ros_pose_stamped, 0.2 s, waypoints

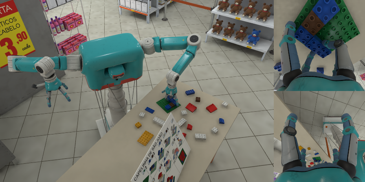R 327 -394 326, 0 0 -100, -70 71 0, 126, tips 0 -73 123, 72 0 123, 0 72 123, -72 0 123. L 345 321 24, 1 0 -100, 24 -97 0, 25, tips 0 18 122, 76 0 122, 0 -20 122, -85 0 118. Base. Camera 1241 -261 1137, -67 24 -70, 37 93 -3
right_pose: {position: {x: 0.3265, y: -0.3939, z: 0.3262}, orientation: {x: -0.380, y: 0.925, z: 0.003, w: 0.000}}
right_gripper: {position: 0.1261}
right_thumb: {thumb_x: 0.0000, thumb_y: -0.0726, thumb_z: 0.1232}
right_index: {index_x: 0.0724, index_y: 0.0000, index_z: 0.1233}
right_middle: {middle_x: 0.0000, middle_y: 0.0724, middle_z: 0.1233}
right_ring: {ring_x: -0.0724, ring_y: 0.0000, ring_z: 0.1233}
left_pose: {position: {x: 0.3448, y: 0.3215, z: 0.0243}, orientation: {x: -0.993, y: -0.122, z: -0.004, w: 0.002}}
left_gripper: {position: 0.0247}
left_thumb: {thumb_x: 0.0000, thumb_y: 0.0179, thumb_z: 0.1217}
left_index: {index_x: 0.0759, index_y: 0.0000, index_z: 0.1219}
left_middle: {middle_x: 0.0000, middle_y: -0.0202, middle_z: 0.1223}
left_ring: {ring_x: -0.0850, ring_y: 0.0000, ring_z: 0.1175}
base: {forward: 0.0000, left: 0.0000, turn_left: 0.000}

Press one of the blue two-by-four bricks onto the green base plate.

right_pose: {position: {x: 0.3269, y: -0.3935, z: 0.3261}, orientation: {x: -0.380, y: 0.925, z: 0.003, w: 0.000}}
right_middle: {middle_x: 0.0000, middle_y: 0.0723, middle_z: 0.1233}
left_pose: {position: {x: 0.3429, y: 0.3221, z: 0.0121}, orientation: {x: -0.993, y: -0.122, z: 0.000, w: 0.002}}
left_gripper: {position: 0.0099}
left_thumb: {thumb_x: 0.0000, thumb_y: -0.0060, thumb_z: 0.1062}
left_index: {index_x: 0.0758, index_y: 0.0000, index_z: 0.1220}
left_middle: {middle_x: 0.0000, middle_y: 0.0157, middle_z: 0.0965}
left_ring: {ring_x: -0.0850, ring_y: 0.0000, ring_z: 0.1176}
